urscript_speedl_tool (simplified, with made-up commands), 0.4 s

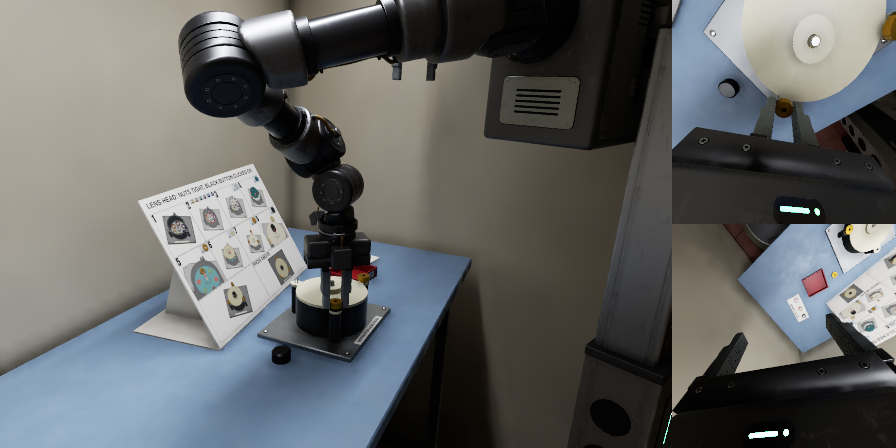R 183 -9 1178, 0 100 0, -76 0 -65, 110. L 8 385 792, 0 100 0, 98 0 22, 23. Base. Camera 479, 1 29 96, 100 -2 0

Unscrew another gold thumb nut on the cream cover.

right: speedl(in_tool([0.000, 0.000, 0.000, 0.00, 0.00, 0.00]), a=5)
right: rq_move(0)
left: speedl(in_tool([0.000, 0.002, 0.000, 0.00, 0.01, -2.19]), a=5)
left: rq_move(255)
set_base([0.000, 0.000, 0.000])
